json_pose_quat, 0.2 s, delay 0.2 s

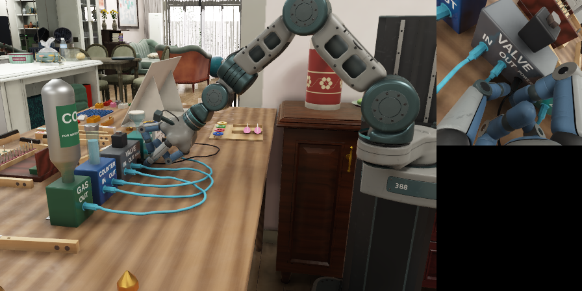R 258 -649 36, 15 -70 -69, -98 -21 0, 3, tips 0 -11 158, 21 0 125, 0 12 158, 24 0 98. Base. Camera 1103 -115 380, -89 -35 -29, -37 93 0
{"arm": {"position": [0.258, -0.649, 0.036], "rotation": [0.245, 0.716, -0.578, 0.305], "gripper": 0.003, "thumb": [0.000, -0.011, 0.158], "index": [0.021, 0.000, 0.125], "middle": [0.000, 0.012, 0.158], "ring": [0.024, 0.000, 0.098]}, "base": [0.000, 0.000, 0.000]}

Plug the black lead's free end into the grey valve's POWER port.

{"arm": {"position": [0.258, -0.650, 0.037], "rotation": [0.245, 0.716, -0.579, 0.304], "gripper": 0.016, "thumb": [0.000, -0.019, 0.157], "middle": [0.000, 0.018, 0.158]}}
